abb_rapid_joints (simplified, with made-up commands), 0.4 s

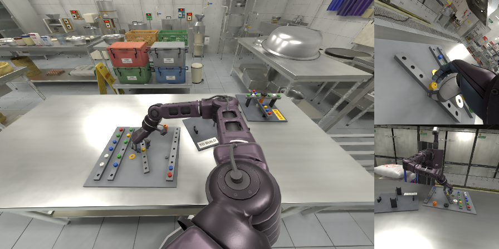R joints 65 65 -78 98 106 -50 -45, 477 -213 38, 2 4 -100, 40 92 5, 25, tips 13 21 104, 20 58 105, 5 58 105, -8 33 55, -18 33 50. Torso joints 607. Base. Head -52 44. Camera 101 -68 531, 44 -57 -70, -79 -61 0
MoveAbsJ [65.4,64.8,-78.1,98.0,105.6,-49.8,-45.4], v10, fine, tool0;
g_MoveTo 24.9;
Set_thumb [12.7,20.7,104.5];
Set_index [19.7,58.0,105.3];
Set_middle [5.2,58.4,105.5];
Set_ring [-7.9,33.4,55.4];
Set_little [-18.1,33.0,50.0];
Set_torso [606.5];
Set_base [0.0,0.0,0.0];
Set_head [-52.1,44.1];

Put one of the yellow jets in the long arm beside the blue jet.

g_MoveTo 14.2;
Set_thumb [12.7,26.7,104.5];
Set_index [19.7,53.0,105.3];
Set_middle [5.2,53.4,105.5];
Set_ring [-8.0,33.4,54.8];
Set_little [-18.0,32.7,50.8];
Set_base [0.1,0.0,0.0];
